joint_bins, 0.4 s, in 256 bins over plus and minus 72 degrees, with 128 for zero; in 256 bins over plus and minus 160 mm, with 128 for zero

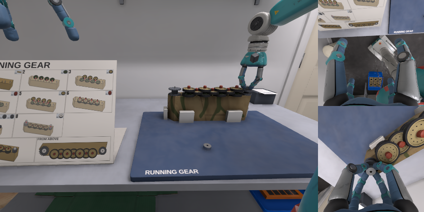R joints 33 116 -61 87 -61 66 -167, 286 -687 966, 0 1 -100, 84 -54 0, 18, tips 0 -16 124, 15 0 124, 0 16 124, -16 0 124. L joints 109 19 -71 75 -73 96 -10, 415 -51 1112, 0 0 -100, 0 -100 0, 126, tips 0 73 123, 73 0 123, 0 -73 123, -73 0 123. Torso joints 446. Base. Head -43 21. Camera 145 -63 1078, 68 -64 -36, -68 -73 0

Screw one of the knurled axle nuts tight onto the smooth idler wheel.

124 128 131 128 128 127 195 2 128 135 124 118 128 122 128 119 122 138 128 122 128 128 128 128 128 128 128 255 128 128 128 128 128 128 128 128 128 128 128 128 128 128 128 128 128 128
